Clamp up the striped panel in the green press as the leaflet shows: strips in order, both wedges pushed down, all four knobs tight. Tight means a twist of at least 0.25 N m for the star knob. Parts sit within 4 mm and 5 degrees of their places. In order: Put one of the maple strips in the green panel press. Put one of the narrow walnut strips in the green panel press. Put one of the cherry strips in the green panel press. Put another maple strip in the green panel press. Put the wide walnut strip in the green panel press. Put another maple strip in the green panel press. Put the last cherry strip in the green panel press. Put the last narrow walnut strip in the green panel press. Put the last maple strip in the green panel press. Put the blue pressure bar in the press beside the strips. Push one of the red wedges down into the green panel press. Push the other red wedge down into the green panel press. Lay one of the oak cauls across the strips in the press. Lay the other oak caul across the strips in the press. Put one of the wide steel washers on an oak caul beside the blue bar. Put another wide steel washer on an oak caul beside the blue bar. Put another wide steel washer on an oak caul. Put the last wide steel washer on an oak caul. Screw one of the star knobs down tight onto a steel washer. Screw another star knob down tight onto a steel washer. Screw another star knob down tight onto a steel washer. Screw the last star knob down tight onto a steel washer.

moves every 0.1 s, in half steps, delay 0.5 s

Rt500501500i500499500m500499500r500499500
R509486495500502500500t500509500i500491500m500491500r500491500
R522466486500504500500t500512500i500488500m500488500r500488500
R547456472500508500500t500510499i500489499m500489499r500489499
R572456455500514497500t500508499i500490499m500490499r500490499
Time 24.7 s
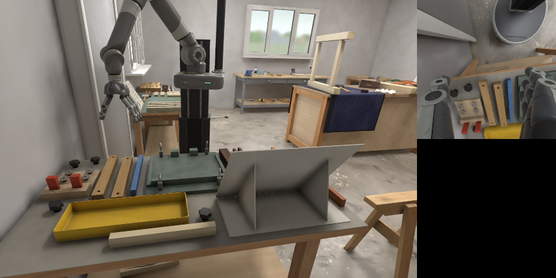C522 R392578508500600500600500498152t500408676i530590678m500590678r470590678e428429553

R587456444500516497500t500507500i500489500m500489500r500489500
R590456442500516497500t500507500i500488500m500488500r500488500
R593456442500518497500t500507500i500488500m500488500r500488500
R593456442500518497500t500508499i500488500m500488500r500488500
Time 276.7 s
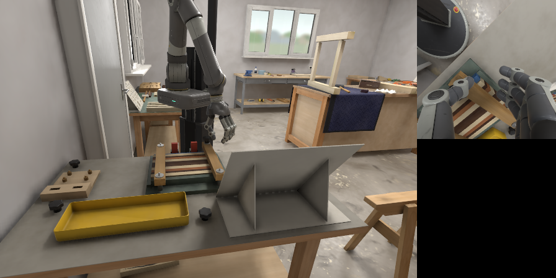C522 R518597492513599492584485448050t500463676i530535678m500536678r470535678e466445528

R460502557501482499500t500493502
R486502569503482500500t500493501
R516502566500482500500t500496501
R540500548500482500500
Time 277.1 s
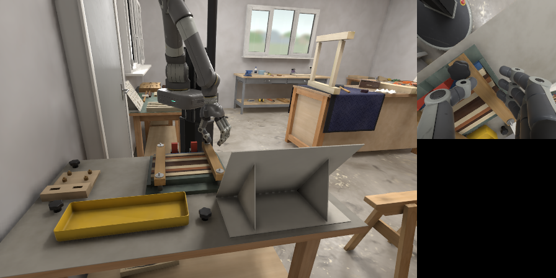C522 R506597489514599493591484463045t500468675i530535678m500536678r470535678e456446526

R555500529501482501500
R561500502501482501500t500502500
R559502479501482499500t500504499
R541500458500480497500t500505499
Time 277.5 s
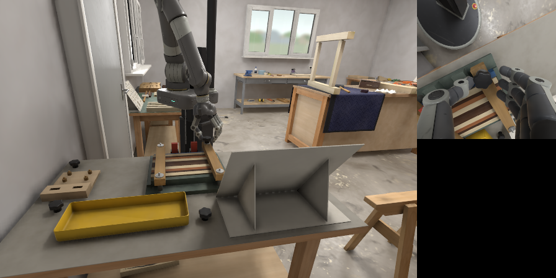C522 R504597501515599495595484475053t500460676i530535678m500536678r470535678e454443531

R516500446499480499500t500504499
R483502448500480500500
R460502458501480499500
R443502478500482497500
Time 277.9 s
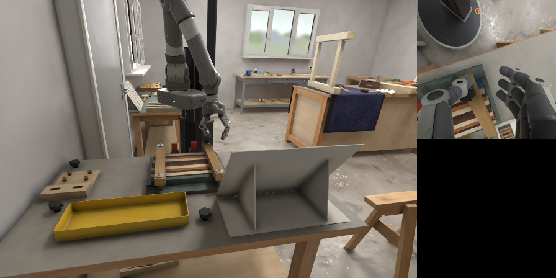C522 R519597502515599498598485490052t500461676i530535678m500536678r470535678e459445527

R432502502500482500500t500496501
R437502529500482500500t500493501
R450502550501484501500t500491502
R462506547502492511500t500489502
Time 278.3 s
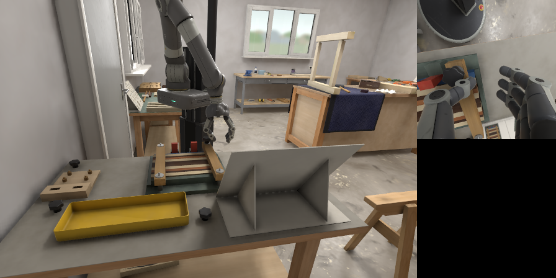C522 R515597492516599501599484506046t500467675i530535678m500536678r470535678e453450520

R469510541502500520500t500488502
R483508529500504518500t500491501
R496502501498504513500t500499500
R496502496500504508500t500503500
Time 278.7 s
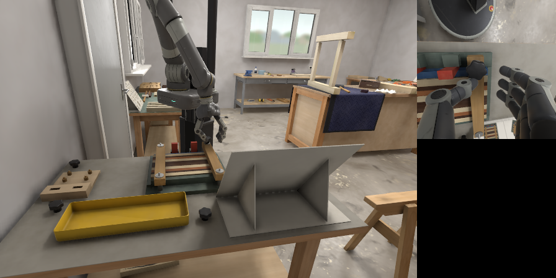C522 R506597494517599501597484520044t500469675i530535678m500536678r470535678e444449523

Rt500504500
R499500501
hold
hold
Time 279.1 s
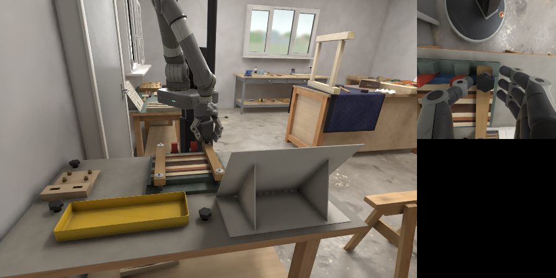C522 R502599499505600500598495520055t500458676i530535678m500536678r470535678e452447525

hold
hold
hold
R500500500500494500500t500508499i500493500m500493500r500492500
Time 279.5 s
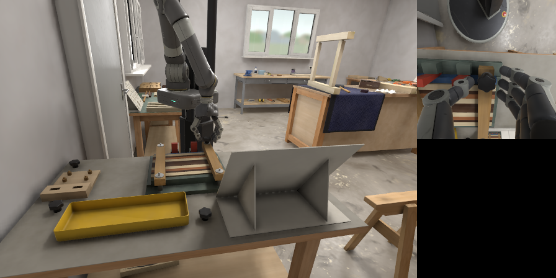C522 R502599498503600500598497519051t500461676i530535678m500536678r470535678e453447525

R501500501500492500500t500513499i500488500m500488500r500488500
R501500501500496500500t500513500i500488500m500488500r500488500
Rt500501500i500499500m500500501r500499500
Rt500508497i500498499m500497499r500498499
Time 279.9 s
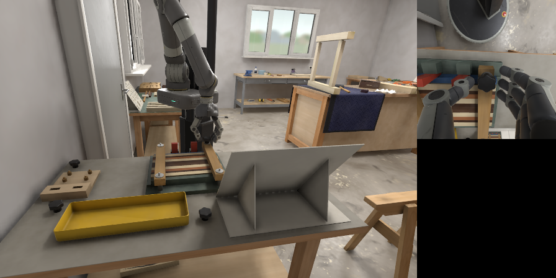C522 R502599498503600500598497520051t500462676i530535678m500536678r470535678e453447525

R500500500t500518492i500494497m500491496r500494497
Rt500526490i500489496m500487495r500489496
R500498500500504500500t500523491m500487496
R504498502500532500500t500524491i500493498m500483495r500493498
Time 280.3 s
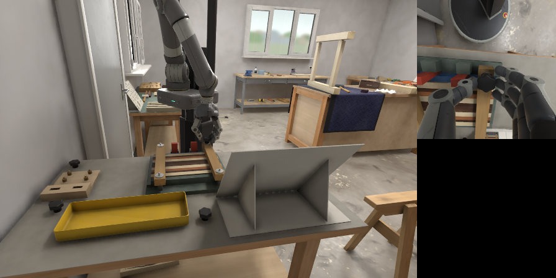C522 R502599499503600500597497523036t500470676i530525678m500529679r470525678e453447524

R505498503500562500500m500480495r500495499
R505496503500576500500i500497500
R505496503500580500500
R507498505500580500500m500479494
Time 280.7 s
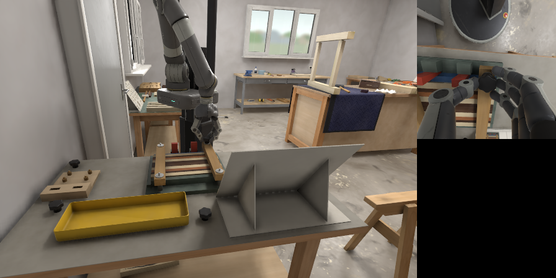C522 R501599498503600501598497521032t500474675i530516674m500530678r470516675e452447524

R507498505499576501500
R507498505500550500500
R510498505500522500500m500476493
Rt500524490m500480494
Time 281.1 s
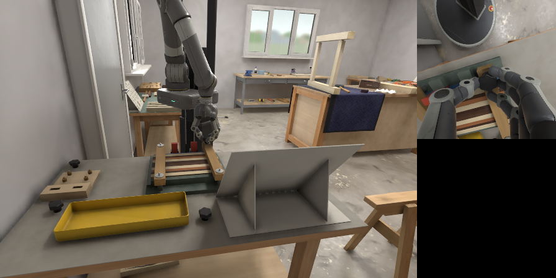C522 R501599498503600499593497464033t500475675i530512674m500531679r470511674e457445527

hold
Rt500518493m500484496
Rt500506498i500501500m500494499
Rt500499500m500501500r500501500
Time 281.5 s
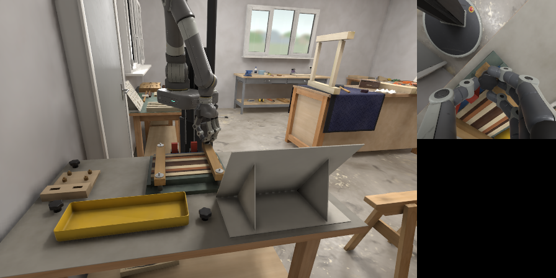C522 R501599498502600498580497440034t500475675i530511674m500532679r470511673e461444530

Rt500498500i500502500m500502500r500502500
R508498503t500498500i500504501m500503500r500504501
Rt500498500i500505501m500504500r500505501
Rt500493500i500517503m500505500r500516503
Rt500492500i500518503m500501499r500517503
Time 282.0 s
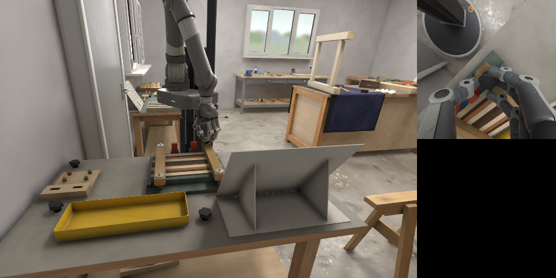C522 R501599498502600498580497440037t500473675i530511674m500533679r470511673e462444530

Rt500492500i500515503m500497499r500514503
Rt500498500i500508501r500508501
R499496501t500501500i500504501r500504501
R499476501
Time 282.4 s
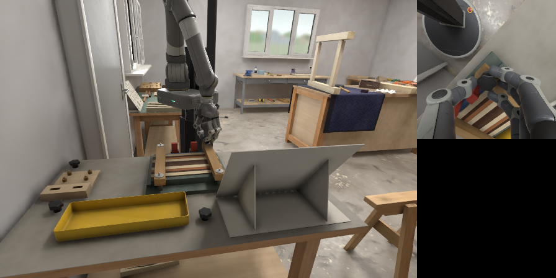C522 R502599499502600498579497439046t500468676i530515674m500537679r470516674e462443530

R497456500t500502500
R485452495500502500500i500501500r500501500
R468462488
R440482478501506501500
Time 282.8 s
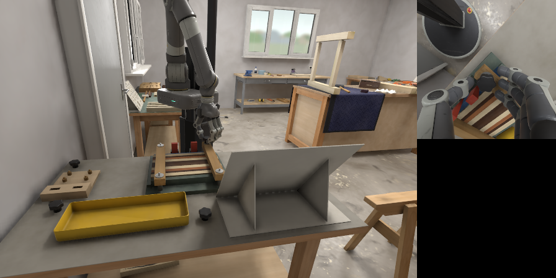C522 R502599499502600498579497438051t500461676i530532678m500535678r470532678e462443530

R415498468500508503500
R402506462499510501500
R396508461499510501500
R393508461499510501500
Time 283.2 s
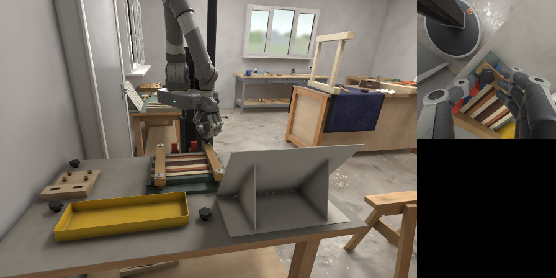C522 R500590498502600497578497438049t500463676i530534678m500535678r470534678e457439539

R392508462497510503500
R391508468498510504500
R393506472498510504500
R391506474497510503500
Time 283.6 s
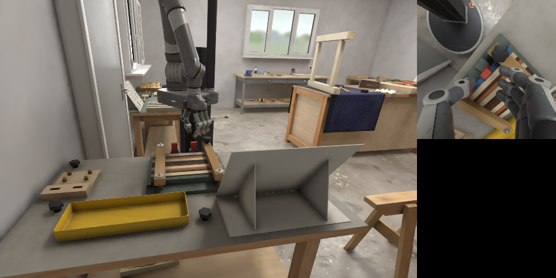C522 R480589491501600497574497433049t500463676i530534678m500535678r470534678e449439540

R389508478497510503500
R388508479498512504500
R389508481498512504500
R389508484498510504500
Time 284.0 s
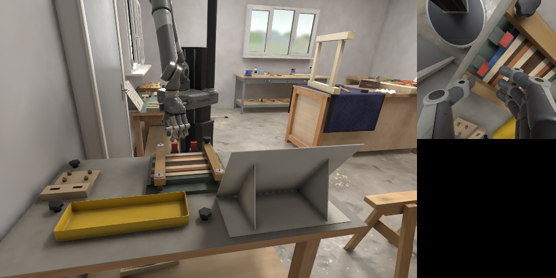C522 R453591482500600496568497427049t500463676i530534678m500535678r470534678e439440538

R389506484498510504500
R389506484497512503500
R389508484497512503500
R389508484498510504500
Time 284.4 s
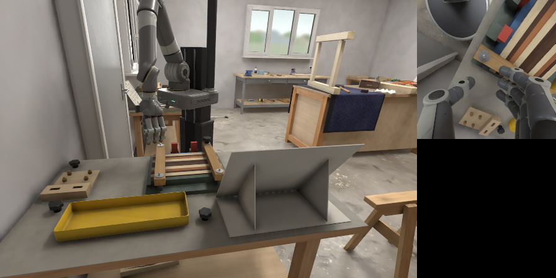C522 R431593477498600495562497422049t500463676i530534678m500535678r470534678e429443537

R389508484498510504500
R389508484498512504500
R389508484498510504500
R389508484497510503500
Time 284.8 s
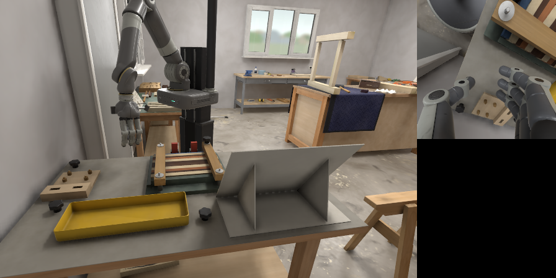C522 R403595473496600493555497416049t500463676i530534678m500535678r470534678e418448537

R389508484497510503500
R398512484498510504500
R410518486498510504500
R443530490
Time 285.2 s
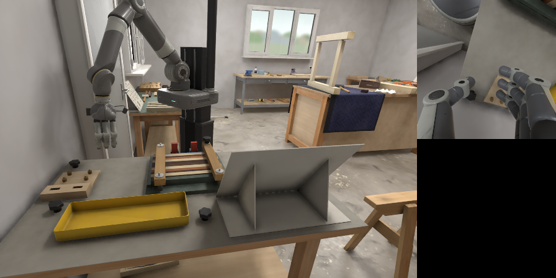C522 R381597470493600493548497412049t500463676i530534678m500535678r470534678e407455535

R473538497
R492528500
R499514499499502501500
R499506499
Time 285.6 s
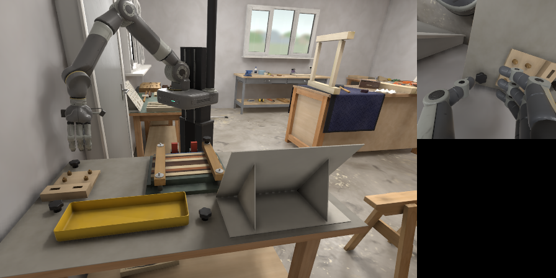C522 R357599466491599493542497409049t500463676i530534678m500535678r470534678e397464533

hold
hold
hold
R500516500501510501500
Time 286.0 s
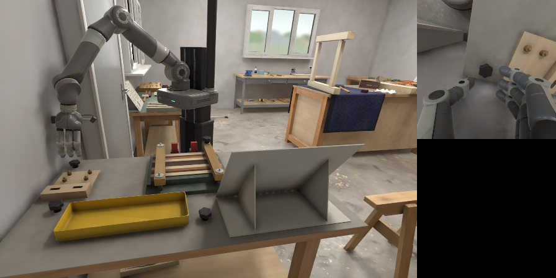C522 R351606465491599493540497408049t500463676i530534678m500535678r470534678e394469531

R499534501501518501500
R499546501500514500500
R500548500
R499540501
